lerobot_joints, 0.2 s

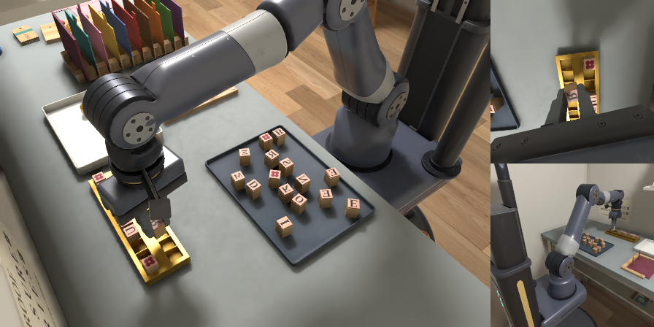R joints -5 41 51 0 88 -94, 610 51 862, -1 1 -100, 99 16 -1, 19. Torso joints 284. Base. Camera 706 423 1390, -39 -55 -74, -82 58 0
{"j1.pos": -5.1, "j2.pos": 41.4, "j3.pos": 51.2, "j4.pos": 0.4, "j5.pos": 87.7, "j6.pos": -94.4, "grip.pos": 17, "t1.pos": 283.7, "forward.pos": 0.0, "left.pos": 0.0, "turn_left.pos": 0.0}

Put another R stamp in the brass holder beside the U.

{"j1.pos": -4.2, "j2.pos": 45.9, "j3.pos": 43.8, "j4.pos": 0.3, "j5.pos": 90.2, "j6.pos": -87.4, "grip.pos": 14, "t1.pos": 283.7, "forward.pos": 0.0, "left.pos": 0.0, "turn_left.pos": 0.0}
